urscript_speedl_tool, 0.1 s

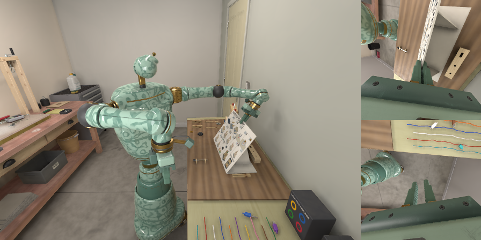R -67 412 439, 0 100 0, 28 0 -96, 17. L 393 500 1024, -50 87 1, 87 50 1, 3. Base. Camera 765, -2 41 91, 100 5 0

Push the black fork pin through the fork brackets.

speedl(in_tool([0.000, 0.000, 0.000, 0.00, 0.00, 0.00]), a=5) # right
rq_move(216) # right
speedl(in_tool([0.000, 0.001, 0.003, 0.01, 0.02, -0.04]), a=5) # left
rq_move(200) # left
set_base([0.000, 0.000, 0.00])
